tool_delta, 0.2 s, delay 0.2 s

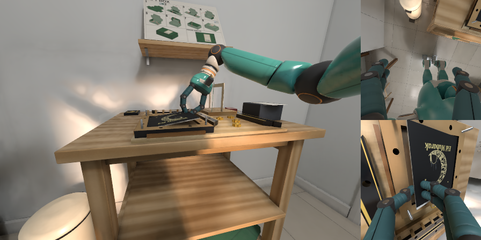R 27 68 466, -48 87 -12, -85 -50 -17, 10, tips 0 -19 148, 12 7 145, -12 8 145. L -278 -145 85, 0 100 0, 93 0 37, 126, tips 0 75 145, 12 -74 147, -12 -74 147. Base. Camera 924, 0 22 97, 100 0 0

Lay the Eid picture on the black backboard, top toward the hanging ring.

R500498497503500500524t500494497i500516502m500516502 L500500500 B500500500
